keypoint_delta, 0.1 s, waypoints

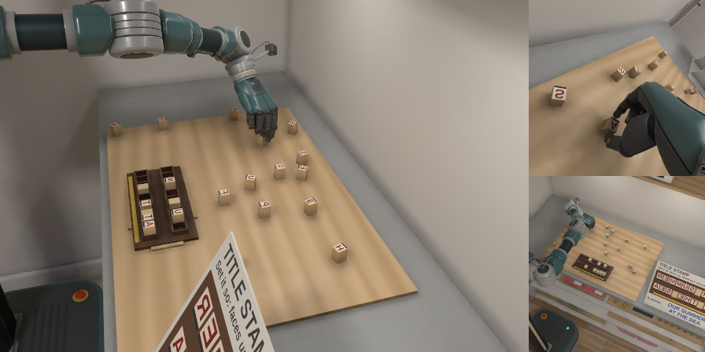R 5 601 1028, 0 100 0, 59 0 -81, 15, tips 15 25 124, 15 67 125, 7 43 74, -10 40 66, -22 39 59. Base. Camera 643, 1 58 82, 100 -1 0

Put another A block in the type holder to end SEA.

R501503501500501495495501502t500501500i500496500m500500500r500500500l500500500 B500500500
